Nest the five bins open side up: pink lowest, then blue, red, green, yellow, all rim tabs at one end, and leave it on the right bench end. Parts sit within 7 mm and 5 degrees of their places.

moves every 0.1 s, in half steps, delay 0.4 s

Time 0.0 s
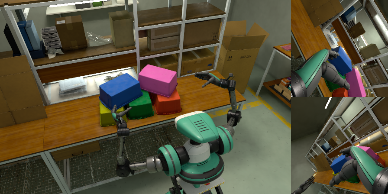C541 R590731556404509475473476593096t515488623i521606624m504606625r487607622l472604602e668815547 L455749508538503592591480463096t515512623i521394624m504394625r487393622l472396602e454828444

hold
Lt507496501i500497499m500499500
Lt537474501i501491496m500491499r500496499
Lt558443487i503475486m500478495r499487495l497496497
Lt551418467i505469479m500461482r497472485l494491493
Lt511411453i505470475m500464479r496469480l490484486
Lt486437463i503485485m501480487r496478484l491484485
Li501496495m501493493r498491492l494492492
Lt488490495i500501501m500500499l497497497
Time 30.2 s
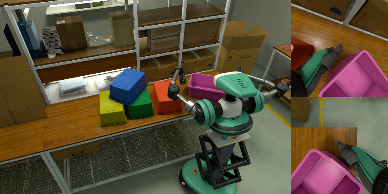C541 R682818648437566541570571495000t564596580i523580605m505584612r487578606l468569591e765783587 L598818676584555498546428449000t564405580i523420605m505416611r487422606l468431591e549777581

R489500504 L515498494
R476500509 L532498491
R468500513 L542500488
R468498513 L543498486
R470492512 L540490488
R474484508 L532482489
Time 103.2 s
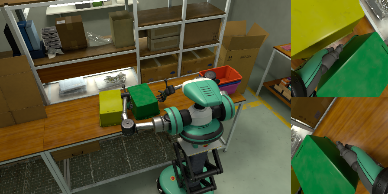C541 R512822617411546505539568562000t564596580i523581605m505584611r487578606l468568591e626765608 L467822605568554549567427487000t564405580i523420605m505416611r487422606l468431591e463781492

hold
hold
hold
R500500502
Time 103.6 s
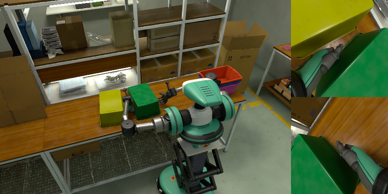C541 R516830619411546503537568563000t564596580i523581605m505584611r487578606l468568591e629769609 L469830604567554551568427488000t564405580i523420605m505416611r487422606l468431591e463782491

L502500500m499501501
hold
R502498500
hold
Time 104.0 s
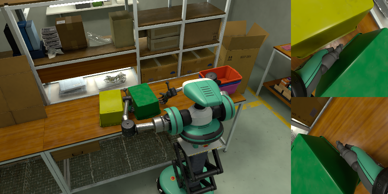C541 R516830619411546502537568564000t564596580i523581605m505584611r487578606l468568591e629769609 L470830604567554551568427488000t564405580i523420605m505416611r487422606l468431591e463782491

hold
R485500494500496502500 L509500495506498499500m501500500
R472498486499492506500 L516498490512498498500
R468492481499490508500e484502498 L518492487514498498500
R477480480501490508500e492492497 L518480485517500496500m500500499
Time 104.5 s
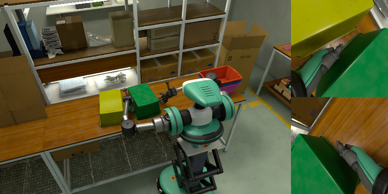C541 R516830619411546502537568564000t564596580i523581605m505584611r487578606l468568591e629769609 L470830604567554551568427488000t564405580i523420605m504416612r487422606l468431591e463782491

R493448481504490511500 L522450485519504495500
R507416477510492514500 L528418486521508493500m500505500
R516398474514492516500m500496501 L532396487523512493500m500507500e512502463
R518392472513494518500m500495501 L530390488526514492500m500508501r500502501e511508469
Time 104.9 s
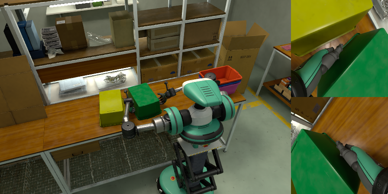C541 R512829617410544499533569565000t564596580i523581605m505585611r487578606l468568591e627770608 L472829603567550555567428485000t564405580i523420605m505414611r487422606l468431591e464782487

R517388470512500516500m501494501r501498501 L529390492527518494500m500509501
R515386468512506514500m501493500r501498502 L527390496527522496500m500509501
R514390462511514510500m501492500e509442479 L527392498528526500500m501509501
R512390457509520509500m500492500r500499502 L526392502528530502500m501510500
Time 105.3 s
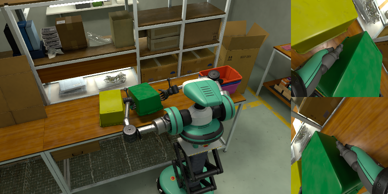C541 R515813613407537497524566572000t564596580i523581605m504588611r487579605l468568591e633764608 L475813598570540559565430471000t564405580i523420605m505411610r487421605l468431591e467781478

R509394455507526507500 L525396508526532502500
R506404456503528505500m500494501r499500502 L527404512522534499500
R504432460493530503500r499501503 L526434518509534495500m500508501r499499502
R501462466483530504500m500494501 L523462522495536495500
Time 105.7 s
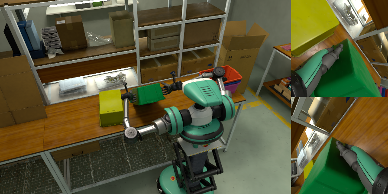C541 R520791608405532507526561575000t564596580i523581605m505585611r487577605l468568591e639753605 L478791597578531555560437450000t564405580i523420605m505414611r487423605l468431591e468782475

R498484469477530505500 L524484526484536496500m500506502
R496494473475528506500r500501502 L526494526482534497500
R495500477474528508500m500494501e466490487 L529498524480534497500
R495500477474530508500m500494501r501500501 L531498523480534499500m500504503r501501500
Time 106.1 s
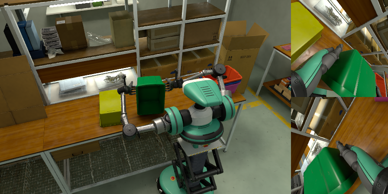C541 R523775602408531524539560570000t564596580i523581605m505585611r487577605l468568591e635742599 L480775598586527543550444434000t564405580i523420605m505417610r487423605l468431591e465780482

R495500477476530511500 L533498523480534499500
R495500479476530513500r501498500 L535500523478534501500m500503504
R494502483476530513500 L537500524477534503500m500502504r500502499
R494502485476528513500r500497499 L539498522479532503500
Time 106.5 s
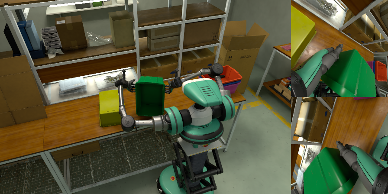C541 R526774597415536539552572546000t564596580i523581605m505584610r486580607l468568591e629739596 L482774602593531517534435432000t564405580i523420605m505418609r486420607l468431591e462777497

R494500487480526513500m500496503 L536498515483528504500e516478567
R493500491486522512500 L533498511486524502500m500504503e516482553
R490500497492512511500 L526498504e510488530
Rm500497504
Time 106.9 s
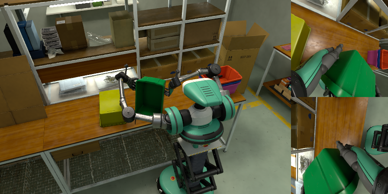C541 R527775592423541549556580522000t564596580i523581605m505583610r487580607l468568591e624738594 L485775606593536492523426437000t564405580i523420605m505416610r487421606l468431591e463773515

R489496506501502506500r500497500
Rm500497505 Lm501506503
R491498507
Rm500497504 Lr501502500
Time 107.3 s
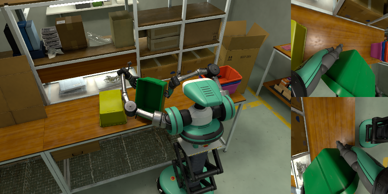C541 R528775590427542554554584507000t564596580i523581605m505583609r487579606l468568591e621739594 L488775609590537479518422440000t564405580i523420605m504414611r487421606l468431591e466769526

hold
Lm500507502
R491500509r500499499 L517498494r500502500
R492514515506502503500m500495503 L522514501m500508502
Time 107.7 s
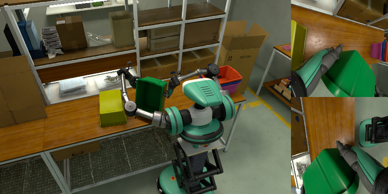C541 R528775589427542554554584507000t564596580i523581605m505585611r487578606l468568591e621739594 L488775609590538479518422440000t564405580i523420605m505414611r487421606l468431591e466769526

R496534524510502501500 L527532512
R506552541514500500500m500494503 L536550530499504496500m500508502
R515558561516500498500m500493502r500500501 L547558549501504494500
R526544583518500499500m500492502 L560546570505504491500
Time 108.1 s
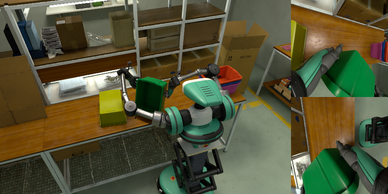C541 R528775590427542554554584507000t564596580i523581605m505586611r487578606l468568591e621739594 L488775609590538479518422440000t564405580i523420605m505414611r487422605l468431591e466769526

R536526596516502498500m500492502 L567528583510502489500m500508502
R539522603516500498500 L572522588516500490500r499500501
R539524605517500496500m500499506r500501500 L572528588520500489500m499502505
R534534598517502496500m500500506 L569540581522498487500r499499501
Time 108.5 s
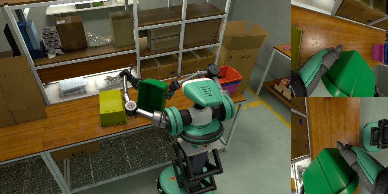C541 R531784596429541557557581513000t564596580i523581605m505587611r487577605l468568591e623742596 L491784615590538479518423439000t564405580i523420605m505415611r487422605l468431591e467772530

R529544591517504496500m500501506e533518511 L568550575524498487500m499500506e519530533
R521560574517504496500m500499506e513520510 L563564564524500489500m500500506r500499500e518534529
R516572559517506496500m500497505 L561578554520504491500m500501506
R507588535514510498500 L553594536516508490500
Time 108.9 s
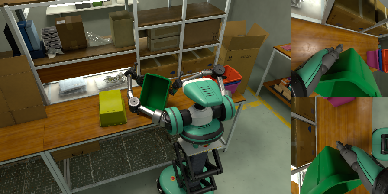C541 R542790617431538562562575522000t564596580i523581605m505581609r487578606l468568591e635745601 L502790636592536484515431429000t564405580i523420605m505420608r486423606l468431591e472774542

R500598516512514502500m500491502 L547602521514514490500m501507503r501500500
R492600497508514503500m500488501 L542604504510518489500m501509502
R488596486505514505500m500486500 L538602491507520491500m501510502
R486582484503512505500e447540506 L535588485505520491500m501512501e517534511
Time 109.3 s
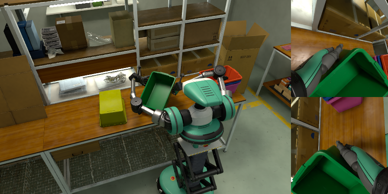C541 R549803630436536568567569526000t564596580i523581605m504591613r487579606l468568591e639749603 L510804649594534491513443419000t564405580i523420605m504411612r486422606l468431591e476781548

R488562488503510505500m501485500 L533568485505518493500m501513501e522536515
R488534498m501485501 L528540488501514494500m501514500
Rm501486501 Li500501501m500514500
Rm500488502 L524512489m499512500
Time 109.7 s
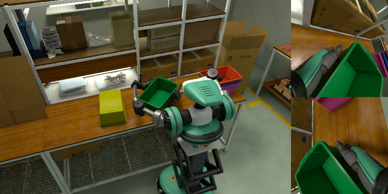C541 R550824628445535576571568520000t564596580i523581605m504590612r487579606l468568591e630757606 L514824651594532486504450414000t564405580i523419605m505410613r487422606l468431591e480792552

Rm500491503 Lm499512501
Lm499511502
Rm500494504 Lm499510502
Lm498509503
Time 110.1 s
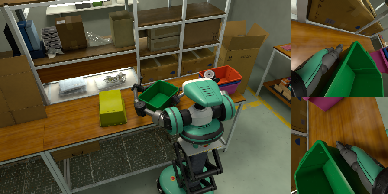C541 R550830626448535578572568517000t564596580i523581605m505582609r487579606l468568591e624761606 L515830651594531483500452412000t564405580i523420605m506414611r487422606l468431591e483796554

R491492507499500506500m499495505 L518500490498504500500i500500499
R496488497493504505500m499496505 L505496493497498504500
R505482482485506506500m500497505 L486492498497490510500m500507504
R515478466475508504500 L467484503497482518500
R526466459471504502500 L449466501495476521500m500500501
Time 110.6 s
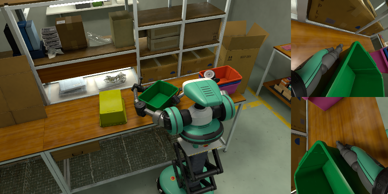C541 R550831626448535578572568517000t564596580i523581605m505581609r487579606l468568591e624761606 L514831651594531483499452412000t564405580i523420605m505417609r487422606l468431591e484796555

R531442470476492500500m500504497 L441438489487474520500m500494498
R530422486484480502500m500505497 L441418475480474515500m500493498
R529410498488472502500m500505497 L442406467474474510500m501494498
R527414506490468501500 L445410460473474508500
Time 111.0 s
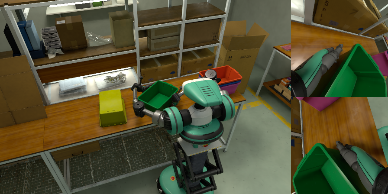C541 R551828622450542576570571507000t564596580i523581605m505579615r487579606l468568591e627760606 L511830651592537489509451413000t564405580i523420604m504424613r487422606l468431591e480794551

R524424514492466501500 L450420454473472504500
R521438521496464501500 L455436447477468503500
R516452527498462502500 L460452442480466501500
R514466530500462502500 L464464440484466500500e474474429
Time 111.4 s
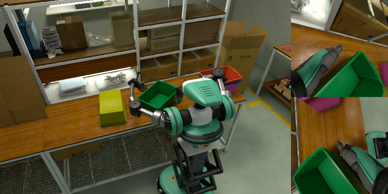C541 R557814617443552563569572504000t564596580i523581605m505583612r487579606l468568591e642755606 L499815648589546501531443424000t564405580i523420604m504418611r487422606l468431591e473783543

R509474536500462502500e556516488 L471474439486466500500
R506478539502460502500 L475480438486466498500
R504478541501460504500 L481478437486466498500
R504486541499460504500 L483484435486464498500
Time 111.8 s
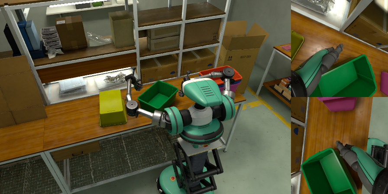C541 R561801621429554544566573518000t564596580i523581605m505584611r487579606l468568591e659754603 L490802638586549513547433443000t564405580i523420604m505416611r487422606l468431591e467775532

R499488546500460502500 L489486438488464498500
R499494550502460502500 L491492438488464496500
R498500554502462502500 L497500439486464496500
R497504558502462502500 L501504439486464496500
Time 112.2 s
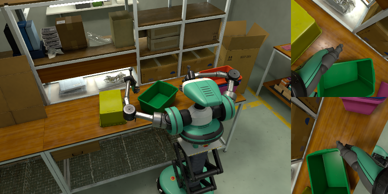C541 R561797626419553526559574534000t564596580i523581605m505584611r487579606l468568591e669759601 L485797627582550528557428460000t564405580i523420604m505416611r487422606l468431591e463772518

R493510560500462500500 L507508442487464494500
R489514559500464500500 L510512445489464494500
R485518558502464500500 L514518445488464496500
R479526558502464498500 L520526446488464498500
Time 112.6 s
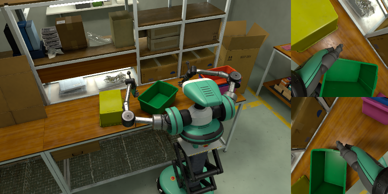C541 R561795636414551499544575549000t564596580i523581605m505584611r487579606l468568591e672764601 L482796613573551546563424485000t564405580i523420604m505416611r487422606l468431591e462774505

R474536555502466498500 L528536450486464500500
R469550546502468498500e439520519 L532548458485464504500
R466566537505472497500 L535564469487466508500
R468568528507478497500 L536568477488470510500
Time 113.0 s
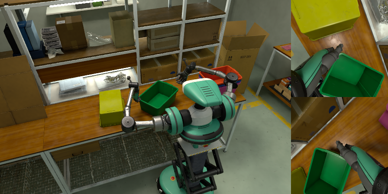C541 R559798648417551476530575559000t564596580i523581605m505584611r487579606l468568591e666769605 L484798602561553559561421508000t564405580i523420604m505416611r487422606l468431591e463777494

R473564518505484497500 L531562484489476508500
R480544511505490497500 L522542491491484507500
L511522496
R498504500 L503506496498498502500
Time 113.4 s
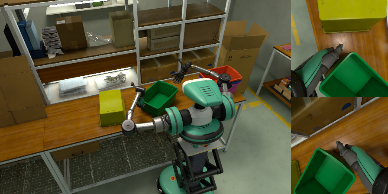C541 R553808657426553458516574565000t564596580i523581605m505584611r487579606l468568591e654773609 L489808594543560568558424530000t564405580i523420604m505416611r487422606l468431591e463779490

hold
R500498500500500500500
R500500500
hold
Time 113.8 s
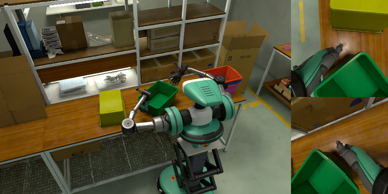C541 R549818659431555453512572568000t564596580i523581605m505584611r487579606l468568591e647777610 L493818592532565569557429542000t564405580i523420604m505416611r487422606l468431591e463779492

hold
hold
hold
hold
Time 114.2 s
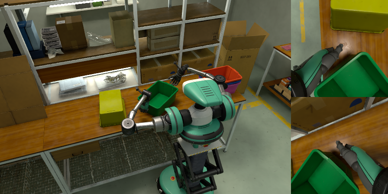C541 R549817659431555453512572568000t564596580i523581605m505584611r487579606l468568591e647777610 L493818592532566568557429542000t564405580i523420604m505416611r487422606l468431591e463779492

R492498487 L511500510
R481498475500498500500 L521500519500498500500
R475500466 L527500524
R473500464500498500500 L526498526500498500500
R475492466 L525492524
R480482473500498500500 L519482519500498500500
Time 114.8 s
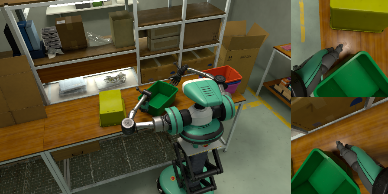C541 R549817658431555453512572568000t564596580i523581605m505584611r487579606l468568591e647777610 L494818592532566568557429542000t564405580i523420604m505416611r487422606l468431591e463779493

R487472482 L513470510
R493466491i500498500 L505464505i500500501
R493472491i500497500r500499500 L504474503l501501499
Rm500498501 L503488505r499502500
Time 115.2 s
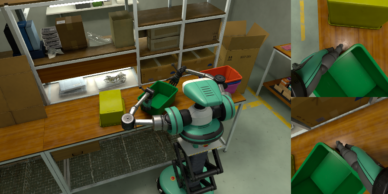C541 R544817651431555453511572568000t564596580i523583605m505584611r487579606l468568591e646777610 L500818598531566568556429543000t564405580i523420604m505415611r487421606l468431591e462777502

Rm500497501
R495500493i500496500 Lm500502500l500502500
R497496491i500493496m500493497r500494496l501495496 L505494505i500507496m500507495r500507495l501505496
R506474489500504502500i500493495m500493496 L507474509502506498500t500499500i500507495
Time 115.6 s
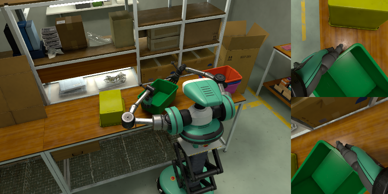C541 R543812651432556453511572569000t564596580i523582605m505586611r487579606l468568591e646774610 L500813598530566568556430544000t564405580i523419605m505415611r487420606l468431591e462775504

R516450488500508502500t499501500i500494496r500494496 L508448515502512498500t499499499l500504497
R526422486498514502500t497502500i500496498m500495498r500496498l500497498 L509422524505516497500t496498499i500504498m500505498r501504498l500503498
R535406483498518502500t495502499i500496498m500495498r500496498 L512406530505520497500t498499499i500504498m500504498r501504498
R539396482500520502500t498501500l500498499e539450484 L513396532505522497500t496498499l500502499e509460534
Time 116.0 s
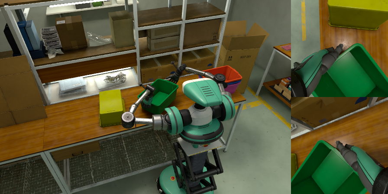C541 R543811651432556453512572569000t564596580i523579603m505583608r487576603l469566589e646774610 L500812599530567568556430544000t564405580i523421603m505417609r486423603l469434589e462775504

R537396481500520502500t498500500e535448483 L515394533503524496500
R537394481498520502500 L515394535505524497500t498499500
R539396480498520502500m500498500 L519396537505524497500t501500500
R549402483498520500500t501500500 L530402543505524497500t502501501
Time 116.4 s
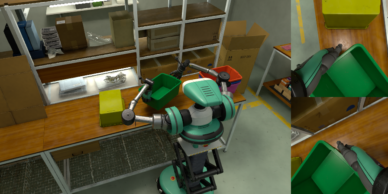C541 R550795650426556462519572567000t560598579i523574599m505579604r487572599l469562586e652768609 L501796603539565565560428536000t561403579i523425599m505421605r487427599l469438586e462772508

R563414487500520500500t502499500 L546412547503524496500
R580432494500520502500t502499500 L567432554503524496500t502501500
R593452500500520502500t502499500i500499500 L582452559502524498500e540458571
R600474507498520502500 L594474562502522498500m500502500e544462569
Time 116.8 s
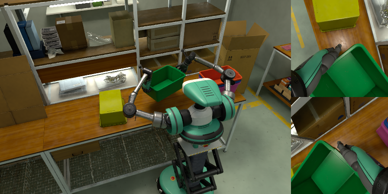C541 R559775648421555473529572563000t560598579i523574599m505578604r487571599l469561586e660759605 L504775609550563559564427525000t560402579i523426598m505422604r487427599l469438586e465764516

R602488509498518502500 L598488561502520498500t501501500
R601496511498516500500t501500500 L600496559502518498500
R598496510500516500500m500498500r501499500 L599498557502518498500
R584498508500514500500 L587498551502516498500
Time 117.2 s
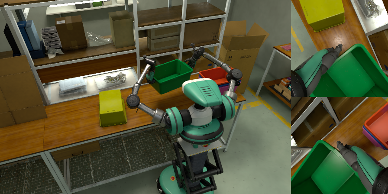C541 R577763649418555486538572558000t562596579i523574598m505578603r487571599l469561586e670755599 L516763619560563550566426514000t562403579i523426598m505422604r487427599l469438586e471756530

R562498505500510500500e534508475 L571498539502512498500
R530498500500504500500r500499500 L543498521
R505498497
R491498495500500500500i500499500m500498500 L508498501502502498500
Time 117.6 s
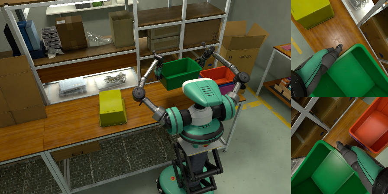C541 R596762652417555495545572553000t563596580i523573598m505578603r487571599l469561586e683758593 L532762629565563543567426507000t563404579i523426598m505422604r487427599l469438586e481751544

hold
hold
Rr500499500
B500496500
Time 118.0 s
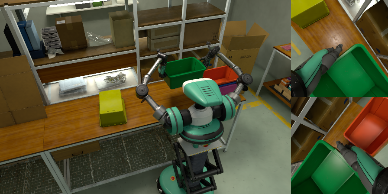C541 R606762653417555499547572551000t563596580i523573598m505578603r487571598l469561586e688760590 L541762634567562540567426503000t563404579i523426598m505422604r487427599l469438586e486750550

Ri500499500 B500489500
Rm500498500 B500481500
B500473500
B500466500
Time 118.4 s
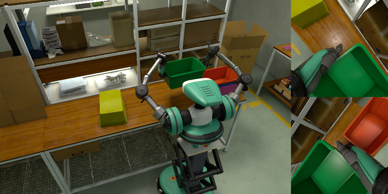C541 R606762653417556500548572551000t563596580i523573598m505577603r487571598l469561586e687760590 L541762634567562540567426502000t563404579i523426598m505422604r487427599l469438586e486750550

R498500498r500499500 B500459500
B500453500
B500447500
Ri500499500 B500443500
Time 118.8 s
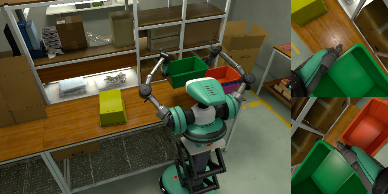C541 R613762656417556500548571551000t563596580i523573597m505577602r487570598l469561586e694760592 L549762637568562540567426502000t563404579i523426598m505422604r487427599l469438586e493750552

B500439500
Rm500498500 B500437500
B500435500
Rr500499500 B500435500
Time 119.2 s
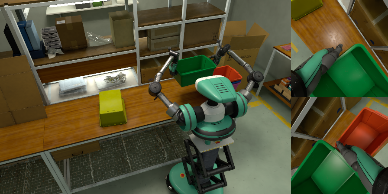C541 R630762661417556500548572551000t563596580i523573597m505577602r487570597l469561586e712760597 L565762641568562540567426502000t563404579i523426598m505422604r487427599l469438586e511750557

B500435500
B500438500
Ri500499500 B501440500
B501445500
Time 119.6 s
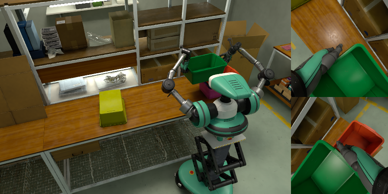C541 R658762669417556500548572551000t563596580i523573597m505577602r487570597l469561586e736760604 L593762650567562540567426502000t563404579i523426598m505422604r487427599l469438586e535750565

B500449500
Rm500498500r500499500 B499455500
B500461500
B500469499
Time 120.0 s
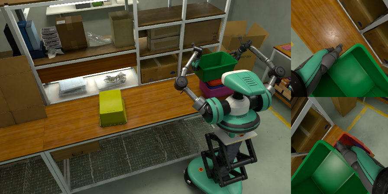C541 R682762677417555500548572551000t563596580i523573597m505577602r487570597l469561586e761760612 L617762658567562540567426502000t563404579i523426598m505422604r487427599l469438586e559750572

Ri500499500 B500476499
Rr500499500 B500484500
B500492501
hold
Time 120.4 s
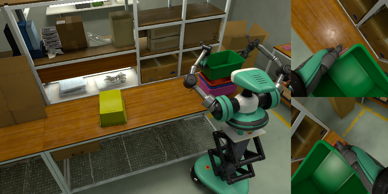C541 R699762682417555500547572551000t563596580i523572596m505577601r487570597l469561586e779760618 L634762663567562540567426502000t563404579i523426598m505422604r487427599l469438586e578750578

Rm500498500
hold
hold
Ri500499500r500499500
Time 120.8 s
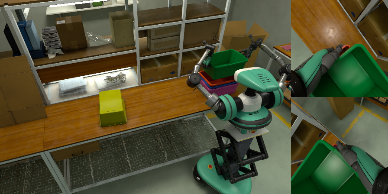C541 R704762684417555499547572551000t563596580i523572596m505577601r487570596l469561586e786760620 L640762665567562540567426502000t563404579i523426598m505422604r487427599l469438586e585750580

hold
hold
hold
hold
